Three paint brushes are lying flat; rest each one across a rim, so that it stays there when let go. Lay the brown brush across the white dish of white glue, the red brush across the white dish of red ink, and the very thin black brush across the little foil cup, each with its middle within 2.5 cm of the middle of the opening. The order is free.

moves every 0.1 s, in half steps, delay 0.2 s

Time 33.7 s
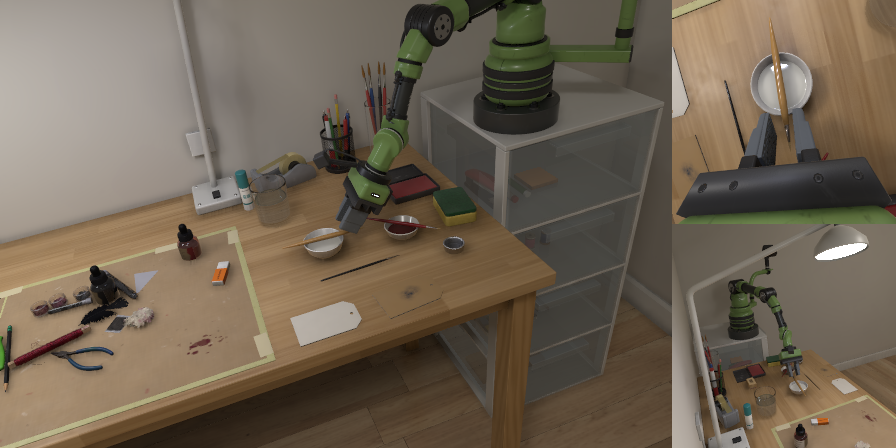C534 R489639459446583487477500597024

R549512412501484493500
R542516425500486494500
R531516442501488496500
R519512463
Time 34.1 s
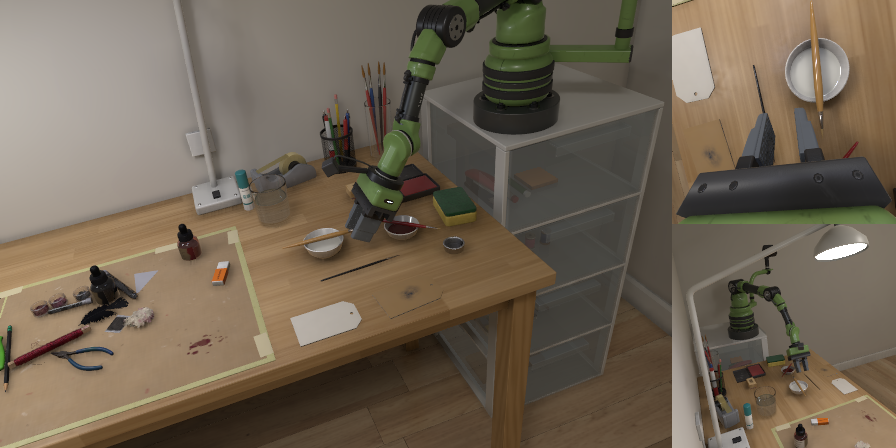C534 R495639447450585485470499596027

hold
hold
R501500499
hold
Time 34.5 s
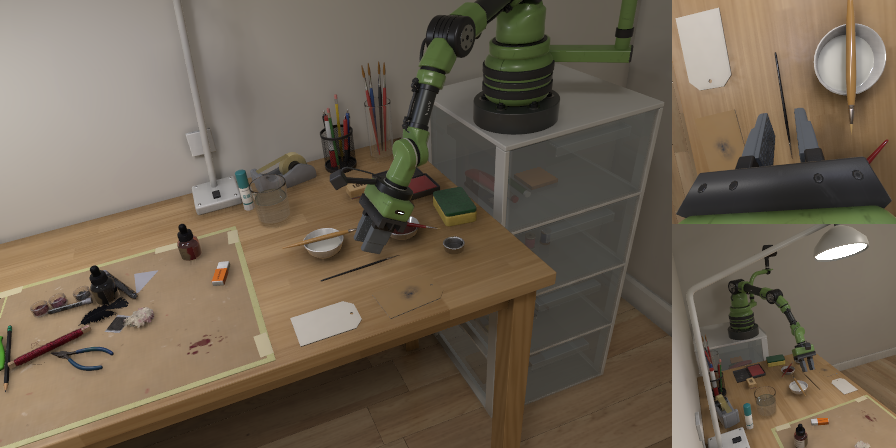C534 R498640441451586483467499594027

hold
R496512499
R493524499
R490540496
